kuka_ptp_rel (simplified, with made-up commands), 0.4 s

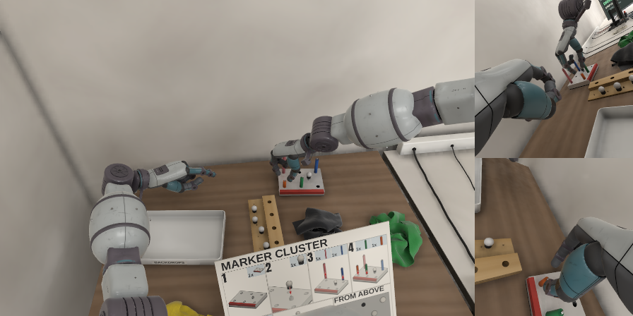R joints 101 29 -121 78 71 -21 31, 824 -68 90, 3 1 -100, 80 60 3, 14, tips 21 34 153, 23 83 155, 9 54 93. L joints 55 26 -16 54 96 -77 -83, 824 250 122, 16 -47 -87, -27 83 -49, 0, tips 44 -96 117, 40 -136 150, 8 -50 80. Torso joints 531. Base. Camera 28 240 931, 73 -14 -66, -24 -97 -6

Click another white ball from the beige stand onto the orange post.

R: PTP_REL {A1 0.85, A2 -2.92, A3 0.58, A4 2.45, A5 -3.01, A6 -5.88, A7 6.42}
R: GRIP(13.9)
L: PTP_REL {A1 -0.14, A2 -0.06, A3 -0.04, A4 -0.16, A5 -0.02, A6 0.04, A7 -0.12}
SET_torso({t1 1.0})
